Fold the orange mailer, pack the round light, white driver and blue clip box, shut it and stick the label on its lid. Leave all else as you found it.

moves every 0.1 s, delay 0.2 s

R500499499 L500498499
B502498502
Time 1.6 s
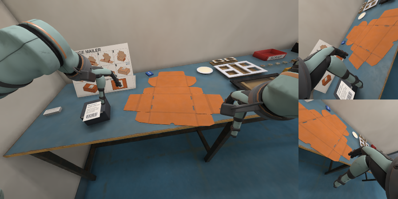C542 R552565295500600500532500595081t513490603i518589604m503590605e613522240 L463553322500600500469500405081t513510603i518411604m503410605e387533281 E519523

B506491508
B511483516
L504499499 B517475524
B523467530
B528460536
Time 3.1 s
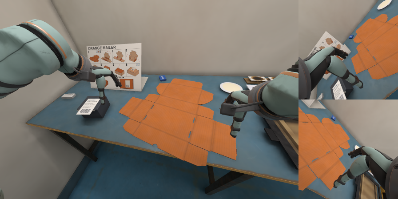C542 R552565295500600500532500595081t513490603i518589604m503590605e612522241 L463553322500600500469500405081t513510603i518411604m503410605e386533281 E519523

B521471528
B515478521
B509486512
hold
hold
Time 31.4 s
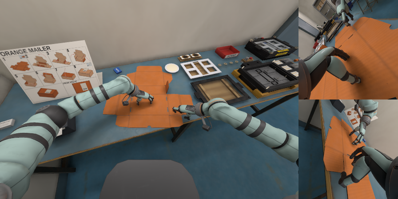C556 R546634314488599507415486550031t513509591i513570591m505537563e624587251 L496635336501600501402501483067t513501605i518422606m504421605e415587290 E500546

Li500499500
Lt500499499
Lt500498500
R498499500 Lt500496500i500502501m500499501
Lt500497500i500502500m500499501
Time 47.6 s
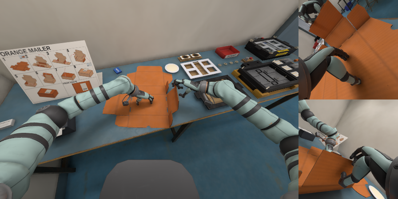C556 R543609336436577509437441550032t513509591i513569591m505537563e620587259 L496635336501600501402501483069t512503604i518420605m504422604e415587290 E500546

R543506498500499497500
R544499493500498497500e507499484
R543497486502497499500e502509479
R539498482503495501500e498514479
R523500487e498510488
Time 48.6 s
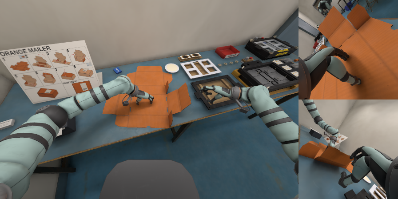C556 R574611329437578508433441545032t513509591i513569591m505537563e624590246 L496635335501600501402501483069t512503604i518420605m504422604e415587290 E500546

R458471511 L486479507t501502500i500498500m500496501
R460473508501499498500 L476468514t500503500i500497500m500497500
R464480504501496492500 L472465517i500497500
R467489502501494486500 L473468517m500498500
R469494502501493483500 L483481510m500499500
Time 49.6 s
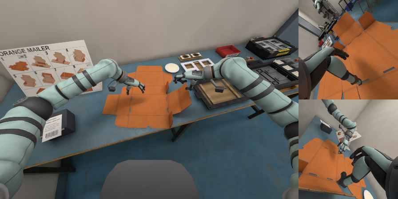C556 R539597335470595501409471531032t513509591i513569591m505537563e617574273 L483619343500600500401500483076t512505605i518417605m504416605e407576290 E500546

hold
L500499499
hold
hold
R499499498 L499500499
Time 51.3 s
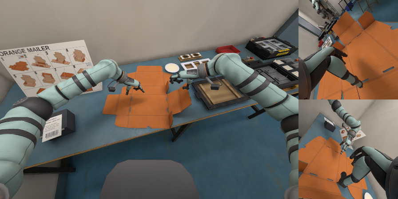C556 R537597335473596500408474530032t513509591i513569591m505537563e617573274 L483619343500600500401500483061t512510603i513411604m505463565e407576290 E500546

R489503499500499498500 L491501507501497499500t500495501i500505501
R471512500500497494500 L475505521502490496500t500491500i500510498
R458518501501497491500 L463507531502485494500t500489495i500512493
R453519501501497491500 L460508533502484494500t500487488i500510489
R454519500501496491500 L464507530502485494500t501489489i500507490
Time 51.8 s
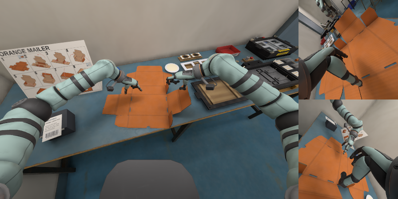C556 R529601335478598500406479528032t513509591i513569591m505537563e609575281 L476621350504600502404504473049t512504604i513420605m505463562e404578288 E500546

R455518500501496491500 L470507526503486495500t501492499i501507499m500500499
R457519500501497491500 L479506518502490497500t500500498i500501498m500501500
R460522500501497492500 L489505508t500498497i500501499
R469528500501497494500 L497504502501499500500t500489495i501510496m500500499
R483536500 L500504500t500501498i500499497m500499500
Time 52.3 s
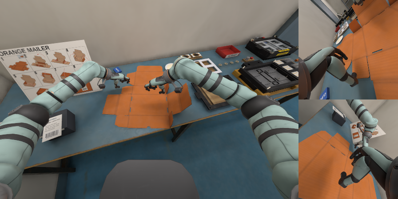C556 R505613336496600499402496521032t513509591i513569591m505537563e588577293 L461626363512599506413513452032t513491596i513431595m505464562e404580285 E500546

R494542499 L501504499t500500499i500499500
R500545498500500500500 L502504498t500502498i499498498m500500501
R501538498 L502504498t500502499i500498499
R501522499 L501504499
R501510499 L500504499
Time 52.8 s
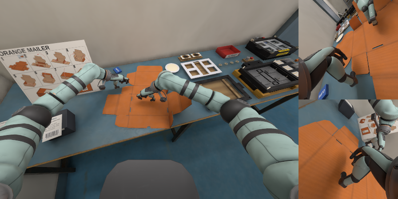C556 R499635336500600499402500519032t513509591i513569591m505537563e580587291 L460629364512599507413514452028t513488591i513433592m505463562e405582285 E500546

R501509499 L500505499i500499500
R501511499 L500506500
L501506501
R501511500t501500500 L500505501
Ri500500501 L500505501
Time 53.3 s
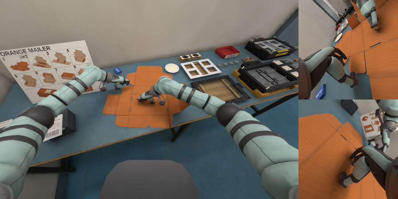C556 R498639338501600500402501519032t512509591i513570591m505537563e579588292 L460632365512599507413514452031t513490591i513431592m505463562e406584287 E500546

L500503501
L500501501
hold
hold
R501511499
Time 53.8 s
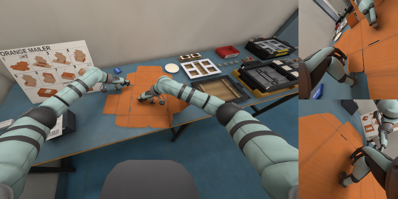C556 R498638338501600500402501519032t513509591i513570591m505537563e579588292 L460634365512599507413514452031t513490591i513431592m505463562e407585286 E500546

hold
Ri499500502
Rt500500501 L501499502
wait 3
L500508501
L500515502
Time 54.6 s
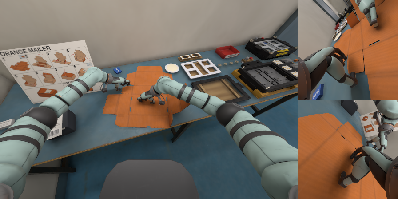C556 R498638338501600500402501519032t513509591i513570591m505537563e579588292 L460634365512599507413514452031t513490591i513431592m505463562e407585287 E500546

L502510502500500499500
L505503501
L506501500500500499500t499501500
L506501500
L505499501500500497500
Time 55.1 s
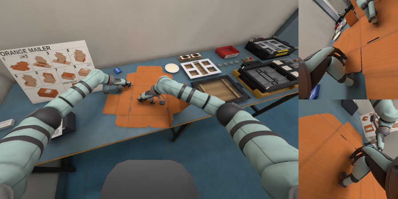C556 R498638338501600500402501519032t513509591i513570591m505537563e579588292 L462638366513599507413515452032t512491591i513431592m505463563e410587287 E500546

Rt499500500 L503496501500500495500
L502495501500500495500t503498499
L502493500499500495500t503497499
Rt500501500 L502490500499500492500
L503487501500499489500t504496499
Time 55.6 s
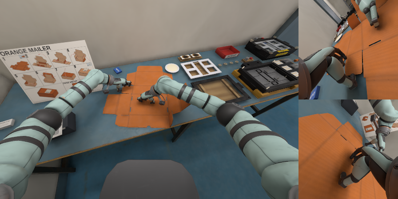C556 R498638338501600500402501519032t513508591i513569591m505537563e579588292 L463636365520598507415521452033t510493592i513431592m505463562e410588286 E500546

Ri500502502 L504485500500499486500t504496498
L506483500500500483500
L508482501499500481500t504496498
L511483501499500481500t504497499
Ri499502502 L513485500500500483500
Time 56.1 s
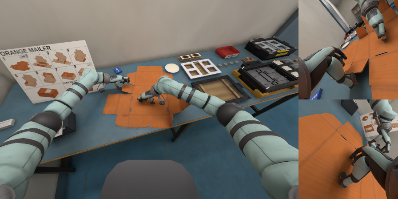C556 R499638338501600500402501519032t513509591i513569591m505537563e579588292 L464627366546589506423543452031t512490591i513431592m505463563e411590285 E500546

L514488500500500485500
L516490500500500489500t502501500
L519491500500499494500t501502500
L520493500500499500500t501503500
L521497500500500506500t500504500
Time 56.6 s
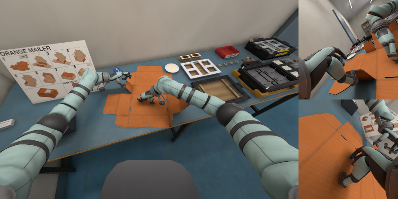C556 R498638338500600500402500519032t513509591i513569591m505537563e579588292 L472619365564577506435558452028t514487590i513431592m505463562e414594284 E500546

L522501501500500512500
L522506500500500516500t499503500e500486511
Rt500501499 L523509500500500518500
Ri500502502 L525511500500500518500
L524514500500500517500t499501499
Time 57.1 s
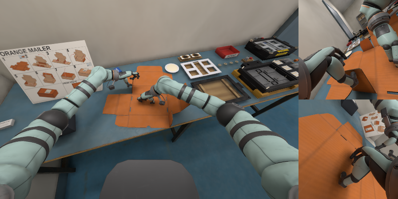C556 R498638338500600500402500519031t513509591i513570591m505537563e579589292 L483622365544590506423541452032t514491591i513431592m505463563e415589288 E500546

L521515500501500516500
L518517501501500514500t499500499
Ri499501502 L515519501500500512500
L512519500500500508500
L508517500500500505500t500500499
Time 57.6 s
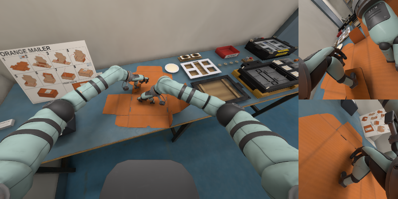C556 R498639338500600500402500519031t513510591i513570591m505537563e579589292 L494631365517598507414518452032t513491591i513431592m505463563e423584295 E500546

L504511500
Rt500499500 L500502500
L493489501500500498500
L485475501500500496500
L476471500500500493500
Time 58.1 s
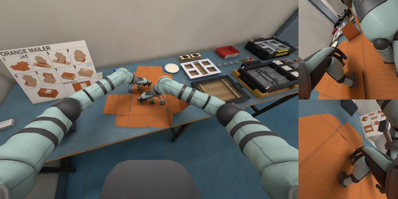C556 R498638338500600500402500519031t513509591i513570591m505537563e579589292 L495634365513599507414515452031t512491591i513431592m505463563e425584295 E500546

L469474501499500492500
L463481501499500495500t501500500
L460486500
L462487494500500503500
L467488485500500507500e469484489
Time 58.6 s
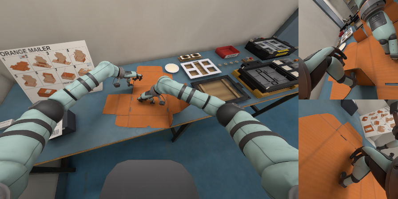C556 R498638338500600500402500519032t513509591i513569591m505537563e579589292 L478621365522597507415523452031t513491591i513431592m505463563e410581291 E500546

L476495471499500506500
L484503458
L489507451499501501500
L491508449
L492509449499500501500
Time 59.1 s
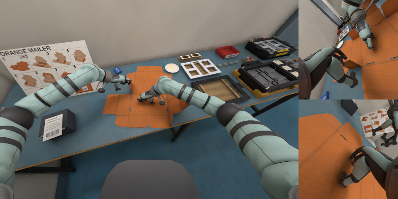C556 R498638338500600500402500519032t513509591i513569591m505537563e579589292 L465619347514599507414516452031t513491591i513431592m505463563e392576279 E500546

L492509449
L492510450
Rt501500500 L492514454499501501500
L495525467
L498533481499500500500
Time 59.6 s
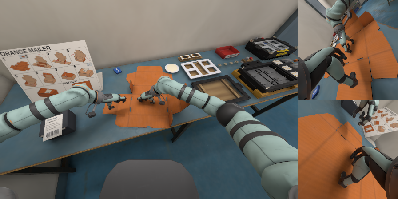C556 R498638338500600500402500519032t513509591i513569591m505537563e579589292 L460625320512599508413514452031t513491591i513431592m505463562e379574261 E500546

L499523492
hold
hold
Ri499503501
L501501501
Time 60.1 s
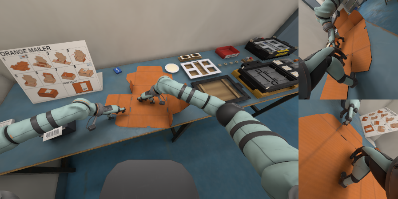C556 R498638338500600500402500519032t513509591i513569591m505537563e579589292 L459634315512599507413514452031t513491591i513431592m505463562e378578257 E500546

L501508500
L501514500
Ri499502502 L503510500
L505503500500500499500
L506502500
L506501500500500498500
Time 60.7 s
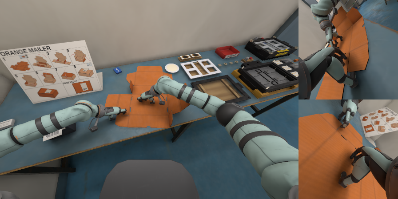C556 R498639338501600500402501519031t513509591i513570591m505537563e579589292 L460638315512599507413514452031t513491591i513431592m505463562e380582257 E500546

L505499501500500497500t501500500
L504497501500500495500
L503495501500500495500
Ri499503502 L502493501499500495500
L503490500499500492500t503497499
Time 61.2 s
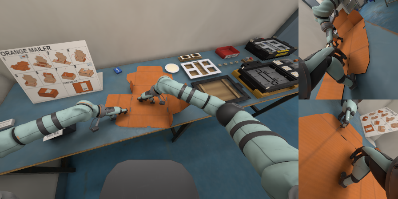C556 R499638338501600500402501519032t513509591i513569591m505537563e579588292 L462637315517598507414518452034t511493592i513431592m505463562e380581257 E500546

L503487500500500489500t503496499
L504484500500500485500
L506482501499499482500
Ri499504502 L508483501499499481500t505495498
L510483501500499481500
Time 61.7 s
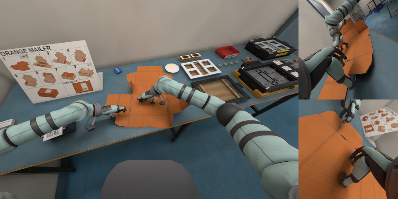C556 R499639338501600500402501519032t513509591i513569591m505537563e579588292 L463631314536593506419535453033t510493592i513431592m505463562e378580253 E500546

L513485501500499483500
L515487501500500485500t503498499
Rt501501501 L517489501500500489500
Ri499504502 L519491501500499493500t501501500
L521494500500499500500t500502500
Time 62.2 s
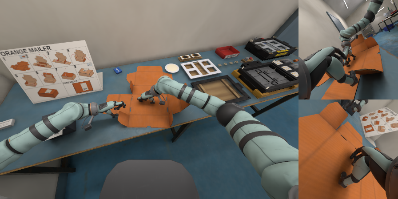C556 R499639338500600500402500519031t513509591i513570591m505537563e579589292 L468621315562578505433556452028t515487590i513431592m505463562e381590247 E500546

L522497500500500507500t499503501
L522501501500500512500t499503500
L522505500500500516500t498503500e501467542
L522508499500501517500
L524510500501500517500t499502500
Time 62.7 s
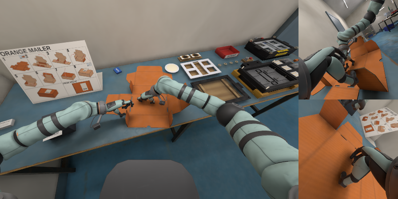C556 R498638338501600500402500519031t513510591i513570591m505537563e579589292 L479620314553585506427549452030t515490591i513431592m505463562e381580262 E500546

Rt500499500 L523513502501499517500t499502500
L521515502500499516500
L518517501500499515500
Ri499503502 L516518501501500512500
L512519501500500508500
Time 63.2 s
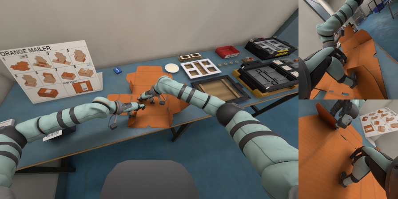C556 R498638338500600500402500519031t513509591i513570591m505537563e579589292 L490628314524597506416524452033t513492591i513431592m505463563e394589273 E500546

L508517500500500506500t500499500
L504511500
L500502501
L494490501499500498500
L486476501499500495500t501499499
